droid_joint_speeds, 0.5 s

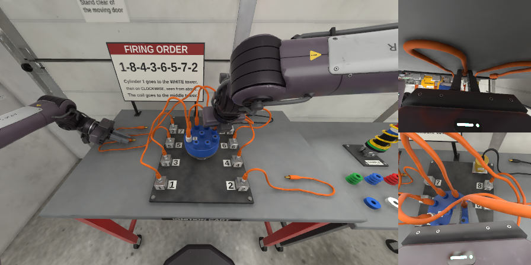R joints 138 29 -110 119 -68 5 -8, 493 -57 141, 56 8 -83, 16 -99 1, 13. L joints 101 57 -117 60 -63 69 17, 555 331 5, 4 -83 -56, 100 5 0, 13. Torso joints 555. Base. Head 0 43. Camera 135 1 442, 73 0 -68, 0 -100 0

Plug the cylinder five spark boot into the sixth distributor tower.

[-0.05, 0.00, -0.02, -0.02, 0.02, 0.00, -0.02, 1.00, 0.00, -0.01, 0.00, -0.01, 0.00, 0.00, 0.00, 1.00, 0.000, 0.000, 0.000, 0.000, 0.00, 0.00]
